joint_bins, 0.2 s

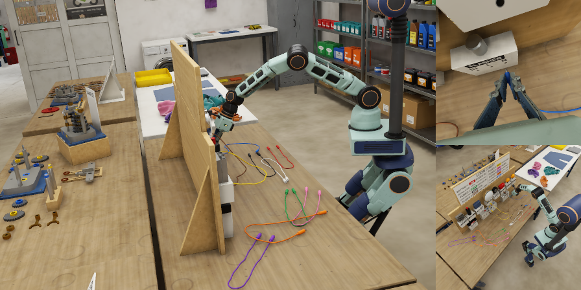R joints -16 51 -22 79 52 32 -57, 751 84 68, 47 19 -86, 38 -92 0, 11. Torso joints 293. Base. Camera 219 2096 855, 22 -91 -34, -97 -20 -10

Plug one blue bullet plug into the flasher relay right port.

123 135 119 115 120 139 144 0 128 128 128 128
